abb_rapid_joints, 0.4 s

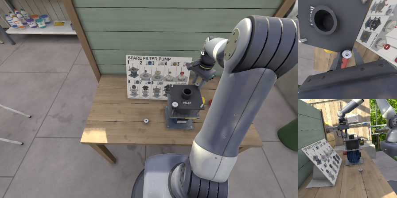R joints 11 35 82 0 65 -136, 519 -86 256, -2 1 -100, 82 57 -1, 36. Torso joints 503. Base. Camera 14 156 799, 59 2 -81, 4 -100 0
MoveAbsJ [10.9,34.6,81.7,0.5,64.7,-136.1], vmax, fine, tool0;
g_MoveTo 36.0;
Set_torso [503.4];
Set_base [0.0,0.0,0.0];

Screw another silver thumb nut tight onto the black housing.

MoveAbsJ [10.8,34.6,81.8,0.3,64.7,-161.2], vmax, fine, tool0;
g_MoveTo 0.0;
